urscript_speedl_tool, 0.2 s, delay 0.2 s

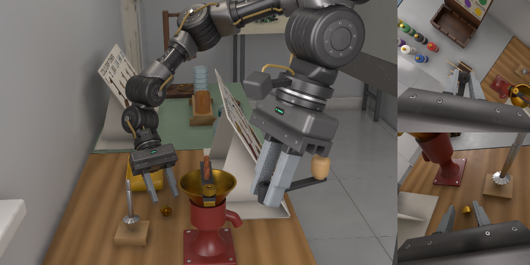R -97 565 990, 31 69 -65, -92 4 -40, 42. L 80 301 532, -32 94 -15, -42 0 91, 23. Base. Camera 618, -1 38 93, 100 3 0

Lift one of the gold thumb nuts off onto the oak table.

speedl(in_tool([-0.001, 0.001, -0.001, -0.03, -0.01, -0.04]), a=5) # right
rq_move(151) # right
speedl(in_tool([0.000, 0.000, 0.000, 0.00, 0.00, 0.00]), a=5) # left
rq_move(255) # left
set_base([0.000, 0.000, 0.00])
